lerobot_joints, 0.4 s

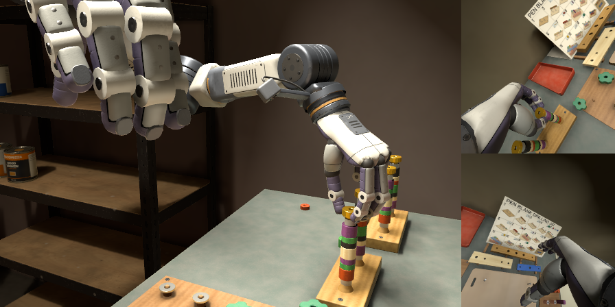R joints 79 6 -67 80 -140 94 -118, 633 54 355, 0 0 -100, 100 0 0, 96, tips 15 -12 123, 21 106 124, 4 106 125, -13 107 122, -28 104 102. L joints 15 50 -5 90 51 -65 -2, 565 457 151, 0 1 -100, -100 9 1, 17, tips 16 -31 124, 24 -63 125, 6 -63 126, -10 -40 59, -21 -39 53. Torso joints 855. Camera 870 -72 387, -70 67 -25, 69 72 0
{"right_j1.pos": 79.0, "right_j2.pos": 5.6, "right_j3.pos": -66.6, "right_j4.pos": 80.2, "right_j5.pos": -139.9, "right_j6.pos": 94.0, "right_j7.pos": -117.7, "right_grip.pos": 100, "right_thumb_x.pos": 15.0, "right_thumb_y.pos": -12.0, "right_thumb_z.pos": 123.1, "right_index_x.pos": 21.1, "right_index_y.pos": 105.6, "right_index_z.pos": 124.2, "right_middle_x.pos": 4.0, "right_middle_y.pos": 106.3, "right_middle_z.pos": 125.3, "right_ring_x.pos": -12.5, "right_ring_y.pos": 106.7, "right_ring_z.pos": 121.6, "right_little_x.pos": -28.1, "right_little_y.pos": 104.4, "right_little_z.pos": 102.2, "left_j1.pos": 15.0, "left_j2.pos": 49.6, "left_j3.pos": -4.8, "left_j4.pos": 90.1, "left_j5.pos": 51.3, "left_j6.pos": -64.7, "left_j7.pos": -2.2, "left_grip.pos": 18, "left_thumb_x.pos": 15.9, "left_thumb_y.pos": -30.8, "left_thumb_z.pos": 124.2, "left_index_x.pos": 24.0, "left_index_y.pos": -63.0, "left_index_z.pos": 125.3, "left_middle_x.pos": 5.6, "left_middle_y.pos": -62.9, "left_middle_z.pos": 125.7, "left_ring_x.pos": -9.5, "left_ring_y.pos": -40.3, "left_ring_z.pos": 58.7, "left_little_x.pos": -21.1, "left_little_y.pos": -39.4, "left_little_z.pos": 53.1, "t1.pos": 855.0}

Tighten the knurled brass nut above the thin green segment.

{"right_j1.pos": 79.0, "right_j2.pos": 5.5, "right_j3.pos": -66.6, "right_j4.pos": 80.2, "right_j5.pos": -139.9, "right_j6.pos": 94.1, "right_j7.pos": -117.7, "right_grip.pos": 100, "right_thumb_x.pos": 14.9, "right_thumb_y.pos": -12.0, "right_thumb_z.pos": 123.1, "right_index_x.pos": 21.1, "right_index_y.pos": 105.6, "right_index_z.pos": 124.3, "right_middle_x.pos": 3.9, "right_middle_y.pos": 106.3, "right_middle_z.pos": 125.3, "right_ring_x.pos": -12.6, "right_ring_y.pos": 106.7, "right_ring_z.pos": 121.6, "right_little_x.pos": -28.1, "right_little_y.pos": 104.3, "right_little_z.pos": 102.2, "left_j1.pos": 31.6, "left_j2.pos": 49.2, "left_j3.pos": -12.5, "left_j4.pos": 66.2, "left_j5.pos": 81.4, "left_j6.pos": -80.3, "left_j7.pos": -65.1, "left_grip.pos": 2, "left_thumb_x.pos": 15.4, "left_thumb_y.pos": -42.4, "left_thumb_z.pos": 121.1, "left_index_x.pos": 22.9, "left_index_y.pos": -56.3, "left_index_z.pos": 123.3, "left_middle_x.pos": 5.6, "left_middle_y.pos": -55.6, "left_middle_z.pos": 123.2, "left_ring_x.pos": -10.6, "left_ring_y.pos": -41.9, "left_ring_z.pos": 55.7, "left_little_x.pos": -21.0, "left_little_y.pos": -40.4, "left_little_z.pos": 52.3, "t1.pos": 854.6}
